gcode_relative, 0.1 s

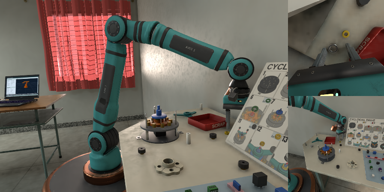R 714 -183 23, 0 0 -100, -95 31 0, 61. Camera 490 -923 282, -19 97 -17, 98 18 -6

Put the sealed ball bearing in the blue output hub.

G91 G1 X0.4 Y-0.4 Z-1.4
